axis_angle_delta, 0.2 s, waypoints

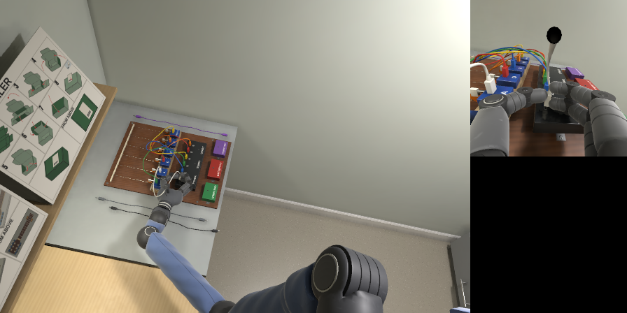R 593 -796 67, -12 -97 -20, -99 10 13, 1, tips 0 -13 159, 15 10 160, -15 11 160. Base. Camera 391 41 1557, -1 -56 -83, -98 -16 12

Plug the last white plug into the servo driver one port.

position: -0.1 0.0 -0.4; rotation: -0.89 -0.45 -0.09 0.4; gripper: 0.1; thumb: 0.0 1.5 -0.9; index: 0.0 -1.1 -0.6; middle: 0.0 -1.4 -0.7
base: 0.0 0.1 0.0
